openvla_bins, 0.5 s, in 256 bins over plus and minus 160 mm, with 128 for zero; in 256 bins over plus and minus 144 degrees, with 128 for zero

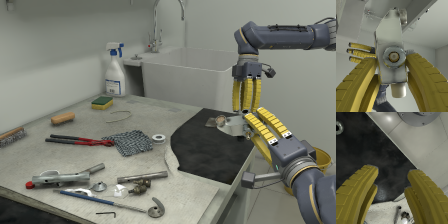R 250 -4 1010, -7 100 2, 26 4 -97, 42. L 203 27 708, -27 -54 80, -35 -72 -60, 38. Camera 493, 1 -93 -36

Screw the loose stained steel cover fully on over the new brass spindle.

141 139 201 143 88 118 95 128 128 128 128 128 128 65
